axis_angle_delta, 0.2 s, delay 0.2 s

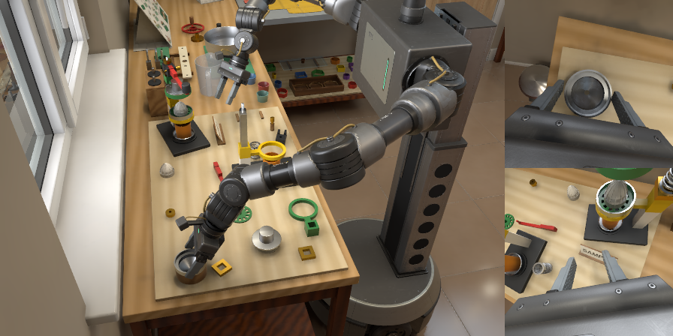R 568 -254 167, 47 33 -82, 57 -82 0, 49. L 740 371 65, 50 -3 -87, -5 -100 0, 89. Base. Camera 701 1213 1046, -12 -76 -63, -99 17 -2

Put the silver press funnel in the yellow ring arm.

right position: 0.0 0.0 0.0
left position: 0.0 0.0 0.7; gripper: 7.7
base: 0.0 0.0 0.0
